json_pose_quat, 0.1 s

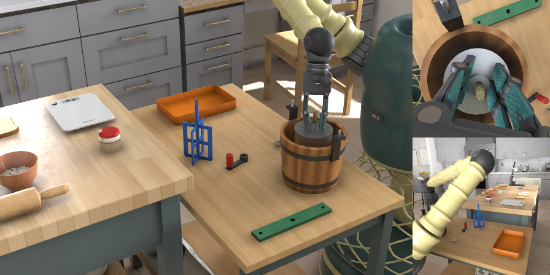R 546 83 205, 19 25 -95, 79 -61 0, 31. Camera 1530 1201 1010, -42 -76 -50, -87 50 -2
{"arm": {"position": [0.546, 0.083, 0.205], "rotation": [0.071, -0.885, -0.437, -0.143], "gripper": 0.031}}

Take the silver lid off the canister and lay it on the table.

{"arm": {"position": [0.547, 0.084, 0.221], "rotation": [0.070, -0.885, -0.437, -0.143], "gripper": 0.022}}
